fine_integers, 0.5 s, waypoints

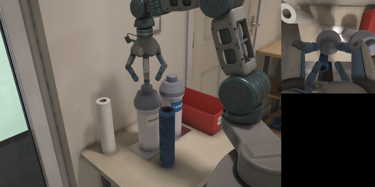R 539 -180 333, 0 0 -100, -83 -56 0, 62, tips 0 -40 157, 41 0 157, 0 41 157, -41 0 157. Camera 6 592 716, 53 -73 -43, -82 -57 -5
53941,-18009,33328,27703,-14764,-60,6241,0,-4047,15717,4100,0,15708,0,4093,15709,-4094,0,15710

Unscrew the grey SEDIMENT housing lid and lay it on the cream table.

54140,-18220,30719,27713,-14769,-5,5543,0,-3675,15677,3539,0,15635,0,3483,15636,-3484,0,15636
